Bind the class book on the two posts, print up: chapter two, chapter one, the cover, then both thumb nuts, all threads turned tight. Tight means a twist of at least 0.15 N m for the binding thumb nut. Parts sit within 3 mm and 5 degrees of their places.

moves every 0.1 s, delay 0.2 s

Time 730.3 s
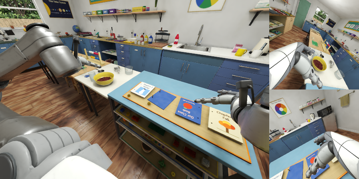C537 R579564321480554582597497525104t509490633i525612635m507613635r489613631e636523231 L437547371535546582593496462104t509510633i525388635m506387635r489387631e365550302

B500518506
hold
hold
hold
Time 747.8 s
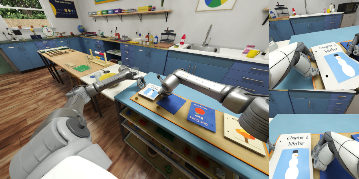C537 R549616386461587531585521548000t522548587i518552635m506547581r489536572e592553284 L519615410540587470441500419018t515473634i516425635m507453580r490465573e415589349

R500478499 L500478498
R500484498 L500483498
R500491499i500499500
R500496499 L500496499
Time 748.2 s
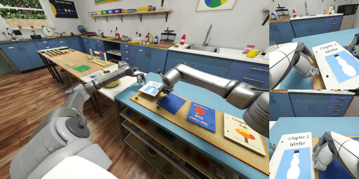C537 R549608386461587531585521548000t522548587i519552635m506547581r489536572e592548284 L519607410540586470441500419018t515473634i516425635m507453580r490465573e415585351

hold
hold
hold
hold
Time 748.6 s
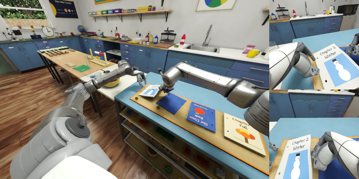C537 R548607386461587531585521548000t522548587i519550634m506547581r489536572e592548284 L519606410540586470441500419018t515473634i516425635m507453580r490465573e415585351

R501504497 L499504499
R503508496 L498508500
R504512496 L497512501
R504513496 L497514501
